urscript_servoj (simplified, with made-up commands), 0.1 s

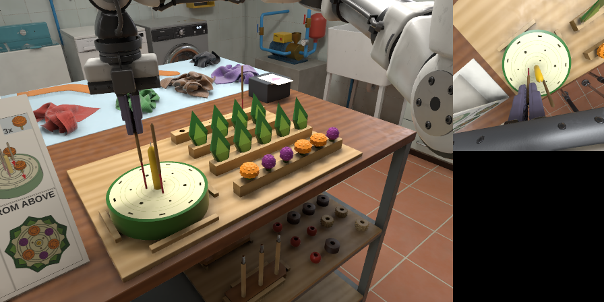R joints 29 105 -86 106 -75 89 -80, 674 203 1034, 1 0 -100, -39 -92 0, 5. Torso joints 678. Base. Camera 153 367 1273, 71 -50 -50, -59 -81 -3
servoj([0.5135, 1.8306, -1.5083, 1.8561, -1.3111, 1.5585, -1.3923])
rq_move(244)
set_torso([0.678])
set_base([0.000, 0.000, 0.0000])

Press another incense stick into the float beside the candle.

servoj([0.5117, 1.8175, -1.5290, 1.8658, -1.3365, 1.5403, -1.3854])
rq_move(255)
set_base([0.000, 0.000, 0.0002])
